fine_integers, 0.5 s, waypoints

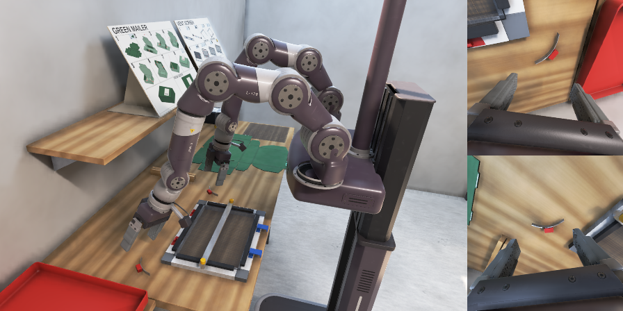R 432 -63 77, 19 4 -98, -69 71 -10, 93. L 514 346 77, 42 21 -89, 23 92 33, 93. Base. Camera 110 945 681, 21 -87 -44, -97 -26 4
43172,-6312,7660,-11210,27219,-482,9268,51390,34643,7661,4184,26895,3931,9266,0,0,0

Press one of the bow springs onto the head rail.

43024,-6186,6481,-12047,28824,-103,9268,51312,34257,7675,9927,26442,3568,9266,-11,35,1
